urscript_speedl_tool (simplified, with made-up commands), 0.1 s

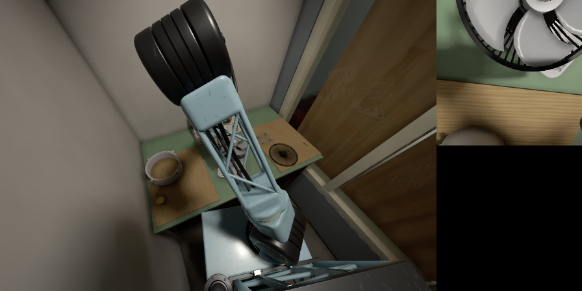R -17 700 578, 2 100 -2, 47 -2 -88, 152, tips 0 -99 172, 30 99 173, 0 98 173, -30 101 172. Base. Camera 1700, 0 78 62, 100 0 0

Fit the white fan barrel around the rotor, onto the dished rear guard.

speedl(in_tool([-0.229, -0.132, -0.005, -0.01, -0.01, -1.64]), a=5)
rq_move(0)
set_thumb([0.000, 0.025, 0.001])
set_index([0.000, -0.033, 0.006])
set_middle([0.000, -0.031, 0.004])
set_ring([0.000, -0.035, 0.011])
set_base([0.000, 0.000, 0.00])
